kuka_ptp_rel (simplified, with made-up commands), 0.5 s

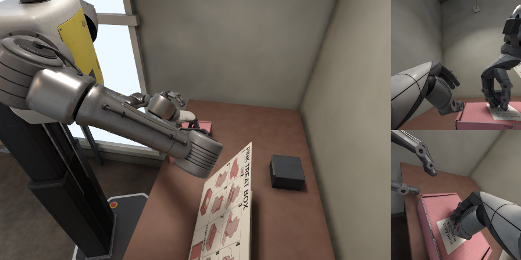R joints 56 17 -105 113 5 -82 107, 408 116 881, 1 6 -100, 94 35 3, 12, tips 16 36 134, 25 64 136, 7 65 135, -11 65 131. L joints -34 32 -26 118 30 25 11, 382 240 926, 71 -55 -44, -61 -17 -77, 39, tips 14 -23 134, 25 -78 135, 7 -79 135, -11 -79 131. Torso joints 866. Base. Camera 345 -654 1551, 10 75 -65, 99 -15 -1

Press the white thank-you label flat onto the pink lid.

R: PTP_REL {A1 -0.82, A2 0.00, A3 -0.16, A4 -1.74, A5 -0.67, A6 1.50, A7 -0.30}
R: GRIP(11.7)
L: PTP_REL {A1 0.16, A2 0.04, A3 0.04, A4 -0.16, A5 0.08, A6 -0.02, A7 0.13}
L: GRIP(39.1)
